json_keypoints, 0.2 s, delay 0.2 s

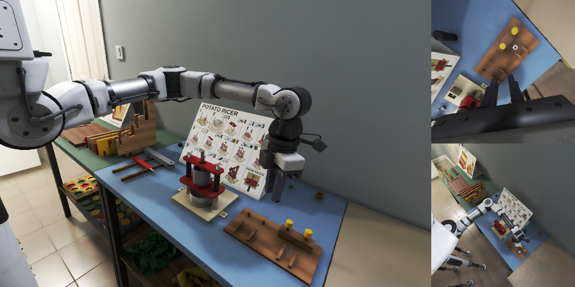R 514 -428 159, 0 0 -100, -77 -64 0, 23. Base. Camera 66 -458 456, 85 37 -38, 42 -91 6
{"arm": {"points": [514.4, -428.5, 278.6, 531.0, -414.5, 158.7, 497.9, -441.7, 158.6]}, "base": [0.0, 0.0, 0.000]}

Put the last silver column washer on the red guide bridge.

{"arm": {"points": [505.0, -480.3, 233.8, 526.2, -477.3, 113.8, 484.0, -484.4, 113.7]}}
